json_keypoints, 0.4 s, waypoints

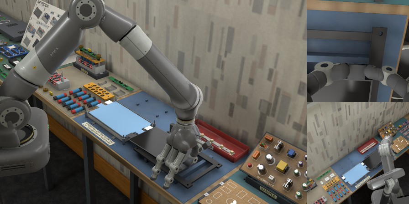R 606 -125 46, 2 -5 -100, -88 -47 1, 21, tips 0 -25 158, 30 110 167, 0 20 160, -30 110 167. Base. Camera 222 -1080 899, 23 83 -50, 97 -25 3
{"arm": {"points": [603.7, -119.0, 165.7, 624.4, -115.3, 45.8, 587.9, -134.7, 46.0], "thumb": [0.0, -24.9, 158.2], "index": [30.3, 110.1, 167.5], "middle": [0.0, 19.8, 159.7], "ring": [-30.3, 110.4, 167.2]}, "base": [0.0, 0.0, 0.000]}

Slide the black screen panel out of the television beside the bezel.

{"arm": {"points": [637.6, -183.0, 163.5, 651.9, -181.3, 43.6, 628.1, -193.9, 43.6], "thumb": [0.0, -22.1, 156.5], "middle": [0.0, 15.7, 158.0], "ring": [-30.3, 111.2, 166.7]}, "base": [-0.2, 0.0, 0.000]}
